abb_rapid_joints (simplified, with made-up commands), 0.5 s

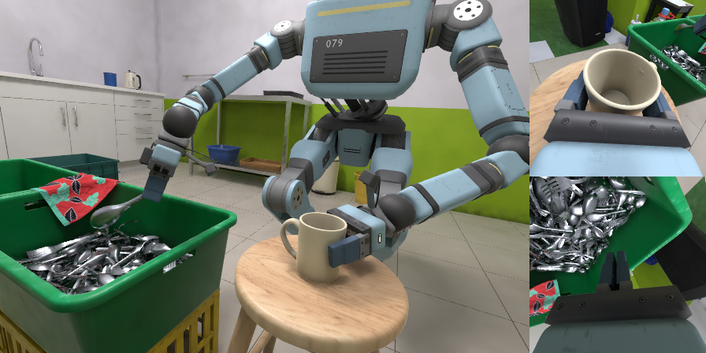R joints 43 34 -61 79 -147 64 -91, 697 -285 530, 44 -5 -90, 64 72 27, 3. L joints 24 22 -54 76 -106 -3 -40, 651 79 506, 76 -62 -21, -63 -78 0, 77. Torso joints 96. Camera 1061 171 710, -87 -44 -23, -46 88 6
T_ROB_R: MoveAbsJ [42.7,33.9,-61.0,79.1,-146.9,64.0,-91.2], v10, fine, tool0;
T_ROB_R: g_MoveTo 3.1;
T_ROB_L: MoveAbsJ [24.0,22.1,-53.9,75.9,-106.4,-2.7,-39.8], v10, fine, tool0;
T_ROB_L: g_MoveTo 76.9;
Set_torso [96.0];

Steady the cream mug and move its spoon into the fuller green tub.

T_ROB_R: MoveAbsJ [42.6,29.7,-67.9,62.6,-151.2,57.7,-105.0], v300, fine, tool0;
T_ROB_R: g_MoveTo 0.3;
T_ROB_L: MoveAbsJ [24.1,22.1,-54.1,75.8,-106.3,-2.8,-39.7], v10, fine, tool0;
T_ROB_L: g_MoveTo 66.9;
